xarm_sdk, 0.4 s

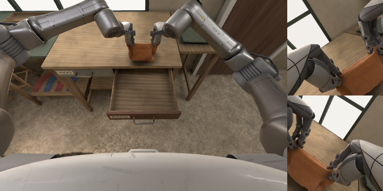R 728 -60 954, 20 16 -97, 96 16 22, 0, tips 16 38 135, 29 53 136, 2 55 137, -12 50 131. L 732 69 952, 19 -16 -97, -97 15 -21, 2, tips 16 -37 134, 24 -53 135, 6 -56 136, -11 -52 132. Base. Head 0 59. Camera 125 0 1386, 51 0 -86, 0 -100 0
right.set_servo_cartesian([727.8, -60.5, 953.8, 167.2, -6.8, 100.8])
right.set_gripper_position(0)
right.move_thumb(16.3, 37.9, 135.4)
right.move_index(28.8, 53.4, 135.5)
right.move_middle(1.6, 54.6, 137.1)
right.move_ring(-11.5, 50.4, 131.2)
left.set_servo_cartesian([732.0, 68.5, 951.6, -167.6, -7.0, -100.3])
left.set_gripper_position(13)
left.move_thumb(16.2, -36.8, 134.5)
left.move_index(24.1, -53.1, 135.4)
left.move_middle(5.6, -56.0, 136.2)
left.move_ring(-11.4, -52.3, 131.8)
base.move(0.0, 0.0, 0.0)
head.move(0.1, 58.9)

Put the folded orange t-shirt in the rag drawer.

right.set_servo_cartesian([692.5, -61.0, 925.1, 168.8, -7.7, 102.3])
right.move_thumb(21.0, 73.2, 119.6)
right.move_index(20.3, 37.2, 128.0)
right.move_middle(5.1, 41.5, 129.9)
right.move_ring(-11.3, 51.6, 131.7)
left.set_servo_cartesian([695.8, 68.9, 923.3, -169.2, -7.4, -101.7])
left.set_gripper_position(0)
left.move_thumb(20.1, -68.9, 120.7)
left.move_index(20.3, -35.0, 127.0)
left.move_middle(5.7, -45.3, 130.9)
left.move_ring(-11.3, -51.8, 131.6)
base.move(-0.1, 0.0, 0.0)
